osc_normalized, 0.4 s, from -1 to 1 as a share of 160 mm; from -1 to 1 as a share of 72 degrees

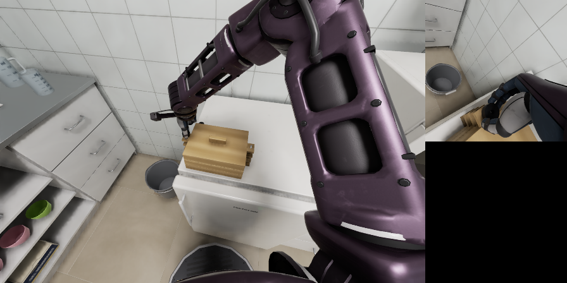R 518 17 114, -15 -1 -99, 99 5 -15, 22, tips 13 18 104, 20 52 106, 6 53 105, -8 35 47, -18 35 43. Base. Camera 127 -14 513, 63 -11 -77, -17 -99 0

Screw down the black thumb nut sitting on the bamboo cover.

[-0.012, -0.009, -0.006, -0.001, -0.003, -0.689, 0.82, -0.002, -0.061, 0.017, 0.005, 0.027, 0.014, -0.003, 0.017, 0.011, 0.000, 0.000, 0.000, 0.000, 0.000, 0.000, 0.000, 0.000, 0.000]
